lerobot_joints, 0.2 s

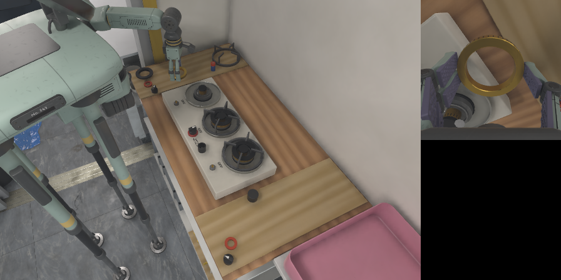R joints -80 106 74 130 68 92 -2, 561 67 925, 0 1 -100, 78 63 0, 82. Torso joints 621. Base. Camera -59 -781 1763, 43 44 -79, 71 -70 -1
{"j1.pos": -79.9, "j2.pos": 105.6, "j3.pos": 73.5, "j4.pos": 130.4, "j5.pos": 67.8, "j6.pos": 92.3, "j7.pos": -2.0, "grip.pos": 68, "t1.pos": 620.7, "forward.pos": 0.0, "left.pos": 0.0, "turn_left.pos": 0.0}

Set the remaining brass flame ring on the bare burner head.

{"j1.pos": -71.6, "j2.pos": 109.4, "j3.pos": 71.7, "j4.pos": 128.6, "j5.pos": 63.6, "j6.pos": 91.4, "j7.pos": -9.3, "grip.pos": 60, "t1.pos": 620.7, "forward.pos": 0.0, "left.pos": 0.0, "turn_left.pos": 0.0}
